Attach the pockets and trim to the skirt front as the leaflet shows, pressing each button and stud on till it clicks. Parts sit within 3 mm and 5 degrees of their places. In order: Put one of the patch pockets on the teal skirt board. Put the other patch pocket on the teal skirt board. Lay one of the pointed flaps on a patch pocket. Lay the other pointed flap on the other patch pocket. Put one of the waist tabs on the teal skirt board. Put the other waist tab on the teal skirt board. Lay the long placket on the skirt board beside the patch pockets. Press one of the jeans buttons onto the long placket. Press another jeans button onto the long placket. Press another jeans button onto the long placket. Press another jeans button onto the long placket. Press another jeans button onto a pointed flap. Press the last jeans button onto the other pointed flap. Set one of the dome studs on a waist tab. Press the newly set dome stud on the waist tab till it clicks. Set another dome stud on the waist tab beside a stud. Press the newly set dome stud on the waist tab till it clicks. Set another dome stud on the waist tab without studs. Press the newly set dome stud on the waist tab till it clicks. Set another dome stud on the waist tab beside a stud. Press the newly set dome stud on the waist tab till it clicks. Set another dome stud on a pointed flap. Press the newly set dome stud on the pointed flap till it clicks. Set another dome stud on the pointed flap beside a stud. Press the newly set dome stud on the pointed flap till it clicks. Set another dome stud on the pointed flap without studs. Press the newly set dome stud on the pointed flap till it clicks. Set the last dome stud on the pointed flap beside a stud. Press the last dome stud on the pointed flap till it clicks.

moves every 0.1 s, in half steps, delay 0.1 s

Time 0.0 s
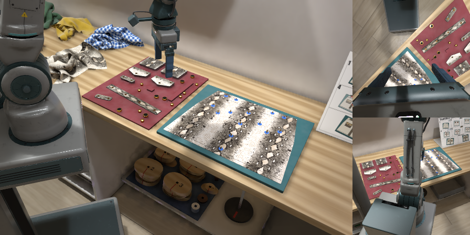C540 R493618454500600501467500594110e433508415

hold
B500500497
B500500489
B499500478
R501500498 B498500465
B498500454
B497500444
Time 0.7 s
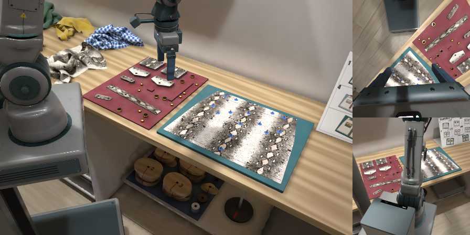C540 R495618449500600501472500596110e433508413

R501500498 B497500436
B497500429
B497500423
R501500498 B496500418
B496500414
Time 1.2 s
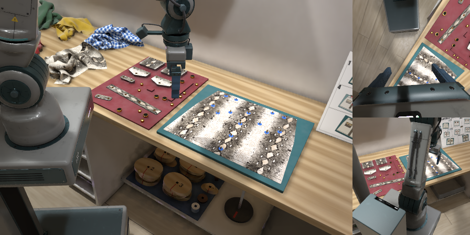C540 R503618426500600500494500600110e434508404

B496500412
B496500412
B496500415
R500500500 B496500418
B496500423
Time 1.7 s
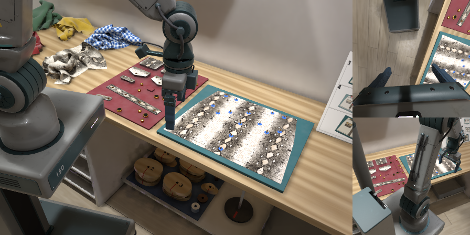C540 R504618393501600500524499597110e432508392

B497500429
B497500437
B498500446
R499500502 B498500457
B498500468
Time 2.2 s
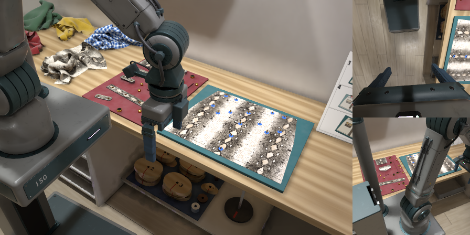C540 R498618367501600500546499589110e428508384

R501500503 B498500479
B500500490
B506500497
B518500500
B532500499
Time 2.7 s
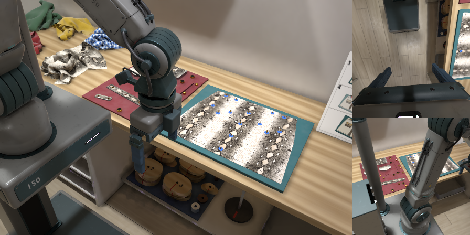C540 R495618360501600500552499585110e427508381

R504502497 B545500498
B555500497
B563500495
B567500494
B568500494
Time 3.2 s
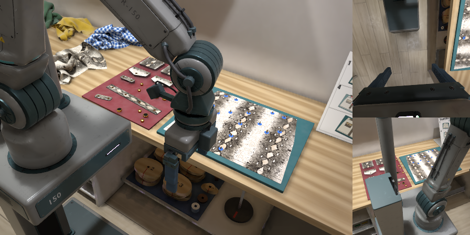C540 R514618347501600500553500585110e446508369

B565500494
B560500495
B551500495
B539500497
B525500498
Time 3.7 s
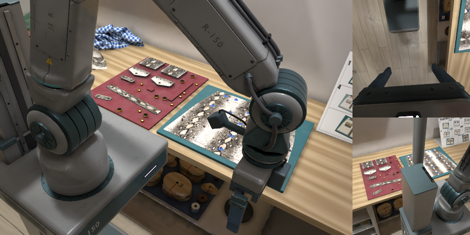C540 R540618328501600500554500584110e472508351

B511500500
B502500504
B499500510
B500500519
B501500528
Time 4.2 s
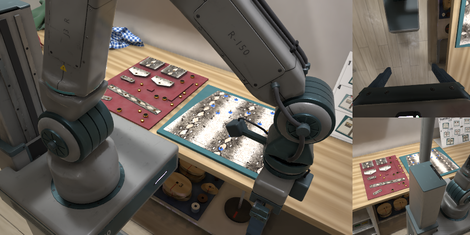C540 R545618325501600500554499584110e478508348

R502500501 B502500537
B502500544
R501500503 B503500550
B503500556
B503500563
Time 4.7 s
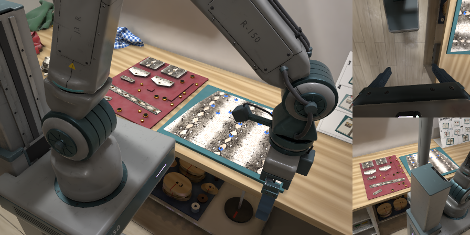C540 R551618338501600500543499590110e480508352

B503500569
B503500574
B503500579
B503500583
R499500502 B504500586
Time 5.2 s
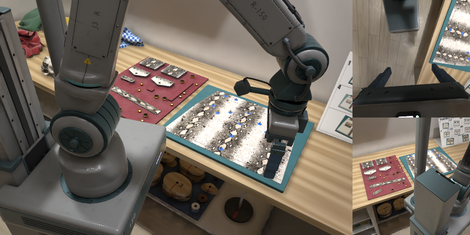C540 R556618365501600500520500598110e484508361

B504500589
B504500591
B504500592
B504500592
B504500592
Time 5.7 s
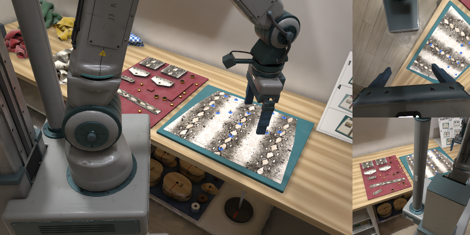C540 R552618398500600500490500599110e485508373

B504500591
B504500589
B504500586
B504500583
B504500578
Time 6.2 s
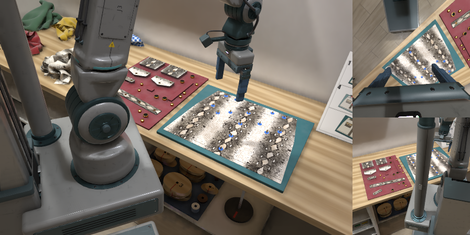C540 R539618430500600501460500592110e483508385

B504500574
B503500568
B503500562
R501500498 B502500555
B502500548
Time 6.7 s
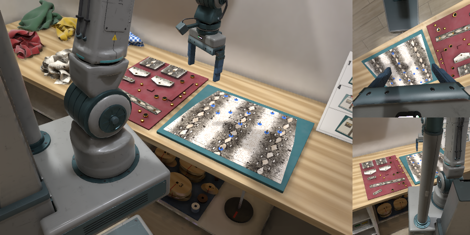C540 R522618451500600501438500579110e479508394

B502500541
B502500533
B501500525
B501500517
R501498498 B501500509
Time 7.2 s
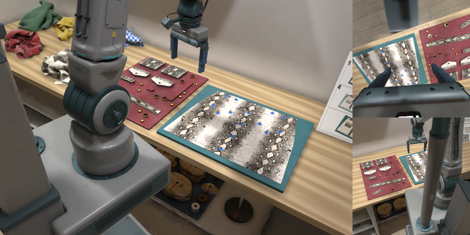C540 R511618461500600501428500569110e475508399

R503500499
R503500499
hold
hold
R498500524 B500500500
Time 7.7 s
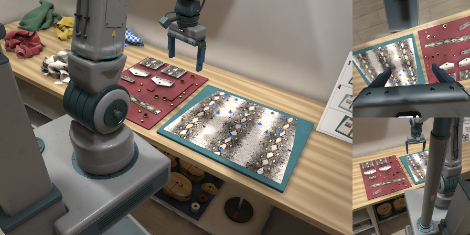C540 R509618462500600501427500568110e475508399

R496502553
R493510586500498500500
R490518604500494500500
R488526615500492500500
R490534616500492500500
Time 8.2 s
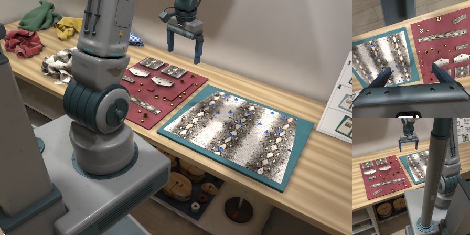C540 R508620479500600500425499566110e479512409

R491540614501494498500
R490544611501494498500
R488548610501492498500
R489552609500492500500
R492556608501492498500
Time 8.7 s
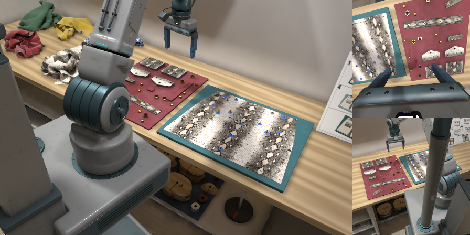C540 R505631508500600500421500562110e486526432

R491558605501492498500
R490560604501492498500
R491564603502492501500
R490566600502492501500
R493566595501494498500
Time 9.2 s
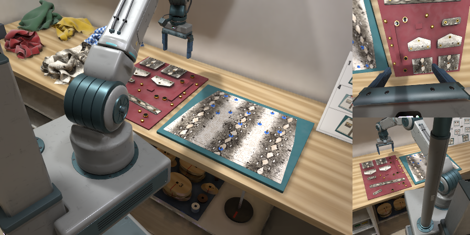C540 R502646534499600499418500557110e487548454

R492560580501496498500
R494552563
R498536540503498499500
R498522524
R499510511
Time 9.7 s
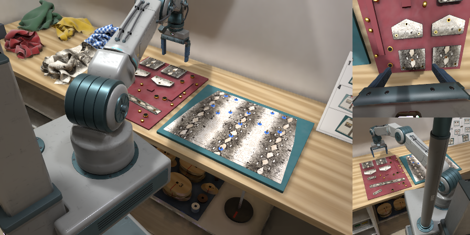C540 R501658550500600500416500555110e485574467

hold
R502500501
hold
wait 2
R500524496
R499552493501502503500
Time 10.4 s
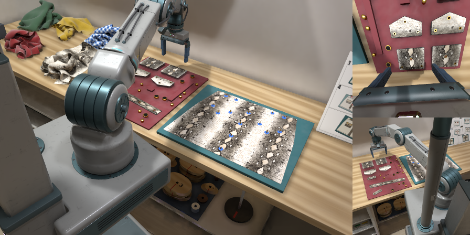C540 R501659551500600500416500555110e485577468

R499570493
R499568497
R500552500502500501500
R500538500
hold
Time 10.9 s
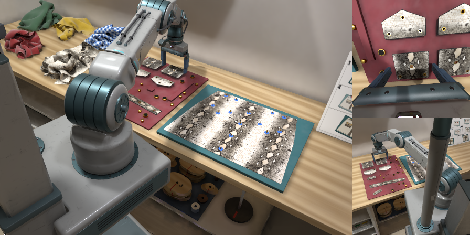C540 R501674550499600500417499555110e486584469

R498506499
hold
R500500500500500500478
hold
hold
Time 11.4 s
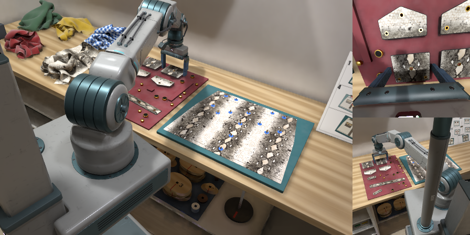C540 R501676550499600501417498555099e486585469

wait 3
R502476497
R506454490
R521436466
R537438438
R552448415
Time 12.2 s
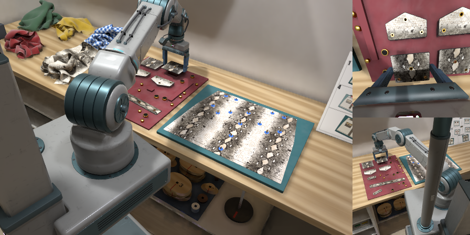C540 R502669547499600501417498555099e487576467

R558464404
R560480401
R560488401499498502500
R558492400
R558496400
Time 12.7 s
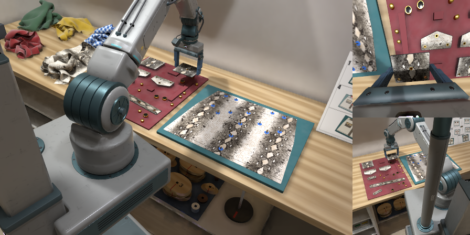C540 R516660525499600502416498555099e496553453

R558500400
R558502400
R558504400
R558504400498498499500
R558508402
